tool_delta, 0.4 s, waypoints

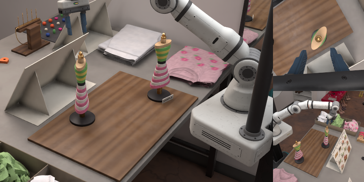R -200 733 1619, 13 97 -22, -85 -1 -53, 50. Camera 1144, 2 52 85, 100 -4 0

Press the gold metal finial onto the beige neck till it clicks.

done
